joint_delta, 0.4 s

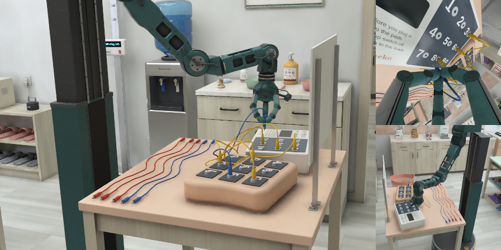R joints -35 34 67 0 -103 112, 494 180 142, 12 -64 -76, 18 -73 65, 4, tips 0 -6 147, 10 6 150, -10 6 150. Torso joints 794. Base. Camera 911 -1449 552, -39 89 -24, 92 39 -4

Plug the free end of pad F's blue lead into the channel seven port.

R497490465490549497496t500500500i488493493m511494493 B500500500
